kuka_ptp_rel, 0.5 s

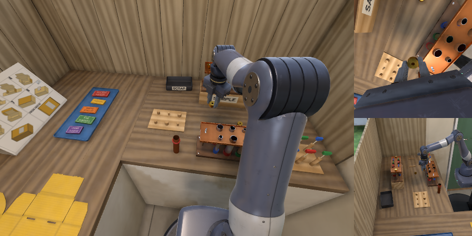R joints -10 36 66 0 77 -129, 565 92 219, 0 0 -100, -66 -75 0, 28. Torso joints 518. Base. Camera 19 167 702, 66 11 -75, 17 -99 0

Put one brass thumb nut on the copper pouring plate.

PTP_REL {A1 -4.01, A2 -12.02, A3 17.86, A4 -0.25, A5 -5.89, A6 -29.85}
GRIP(20.5)
